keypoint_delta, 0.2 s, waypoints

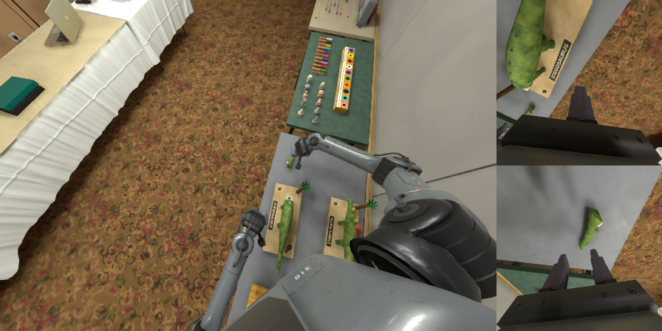R 298 890 418, 18 94 28, -98 16 8, 42. L 45 823 57, 12 98 15, -99 13 -7, 0. Base. Camera 996, 0 93 36, 100 0 0

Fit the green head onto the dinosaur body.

R502509514502501496505496515 L500500500
